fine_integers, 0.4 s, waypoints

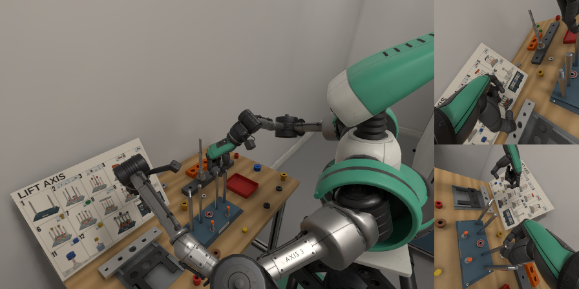R 469 59 963, 0 -1 -100, 84 54 -1, 0, tips 15 37 124, 16 59 125, 6 45 62, -10 43 56, -22 42 51. L 601 277 964, 0 -1 -100, -71 71 -1, 27, tips 16 -18 106, 16 -76 107, 6 -44 74, -10 -41 66, -21 -39 60. Base. Camera 160 678 1498, 39 -77 -51, -89 -46 1
46926,5878,96303,15040,27482,-167,0,1513,3746,12408,1582,5872,12466,615,4520,6248,-990,4286,5551,-2182,4198,5058,60081,27744,96369,12003,-29020,109,2745,1589,-1757,10632,1632,-7633,10749,628,-4372,7431,-981,-4061,6597,-2112,-3879,5972,0,0,0

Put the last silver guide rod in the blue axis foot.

46926,5878,98303,14964,27540,-384,278,1530,3439,12439,1610,6072,12500,609,4527,6247,-1002,4310,5519,-2109,4106,5141,60083,27749,96399,12111,-28949,50,2779,1554,-1694,10714,1638,-7658,10793,629,-4373,7442,-974,-4077,6531,-2086,-3873,5978,24,13,-6
